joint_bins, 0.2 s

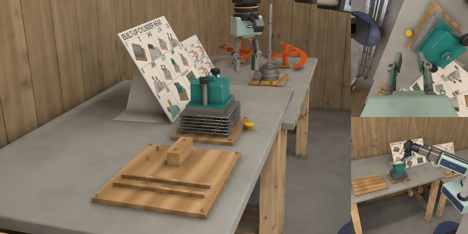R joints -43 101 69 69 0 -101 99, 478 401 164, 0 -1 -100, 83 56 0, 38. Torso joints 604. Base. Camera 209 1633 446, 34 -88 -32, -94 -35 -4

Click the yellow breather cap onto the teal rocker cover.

125 117 125 124 129 139 71 103 128 128 128 128
